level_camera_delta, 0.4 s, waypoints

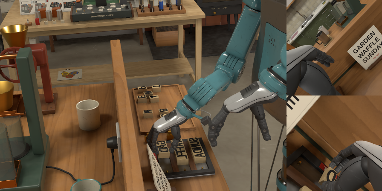R 24 800 1227, -11 99 0, -99 -11 -9, 31, tips 15 23 124, 21 69 125, 4 70 125. L 186 541 867, 0 100 0, 100 0 2, 96, tips 15 12 123, 21 -106 124, 4 -106 125. Base. Camera 853, -2 44 90, 100 5 0

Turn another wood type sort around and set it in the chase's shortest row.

R502510500500500501485t502516496i499489497m501495499 L500500500 B500500500
